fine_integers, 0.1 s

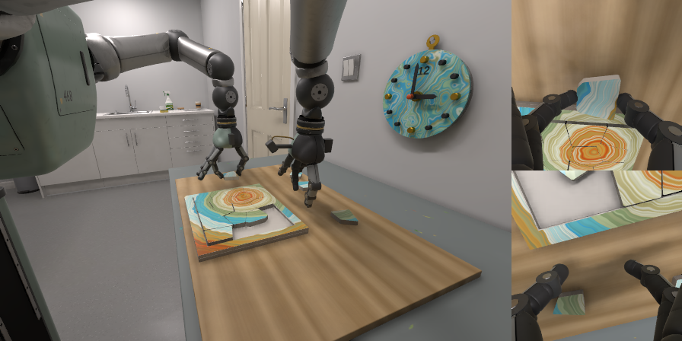R 558 -57 77, -3 9 -100, 16 98 8, 60, tips 0 -40 145, 23 101 131, 0 38 147, -23 101 131. L 442 191 67, -1 -1 -100, 100 0 -1, 40, tips 0 30 145, 23 -94 137, 0 -28 147, -23 -95 135. Base. Camera 268 -501 305, 34 89 -31, 93 -36 -2
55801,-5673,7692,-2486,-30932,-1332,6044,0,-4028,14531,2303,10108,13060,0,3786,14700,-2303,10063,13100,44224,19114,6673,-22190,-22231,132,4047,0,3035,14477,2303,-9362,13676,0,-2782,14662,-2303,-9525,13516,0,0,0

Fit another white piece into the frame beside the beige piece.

60047,-9545,7597,-4669,-30874,-693,6114,0,-4072,14532,2303,10282,12885,0,3824,14703,-2303,10363,12800,43541,14796,7780,-24628,-19279,-42,2556,0,2658,14392,2303,-9676,13479,0,-2250,14503,-2303,-9182,13783,-4,11,-4
